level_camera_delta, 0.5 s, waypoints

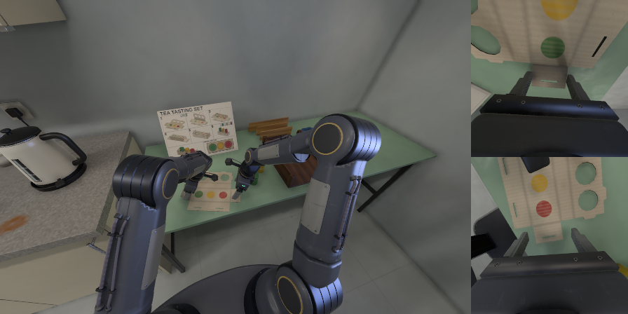R 2 614 437, -34 94 4, 12 0 99, 88. L -231 639 441, -43 90 1, -3 0 -100, 72. Camera 671, 0 69 73, 100 0 0

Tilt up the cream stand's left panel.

R500500500 L484505511497507467490
